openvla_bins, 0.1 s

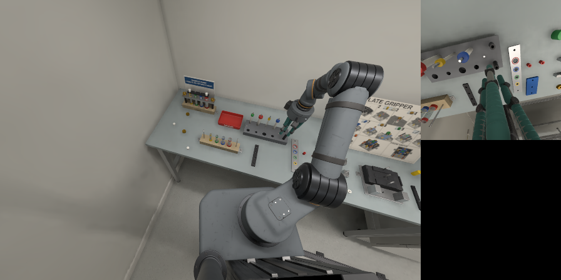R 422 -47 884, -2 54 84, 98 -18 13, 31. Camera 825, 0 -54 -84

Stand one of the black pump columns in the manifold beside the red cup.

131 129 131 128 128 128 62
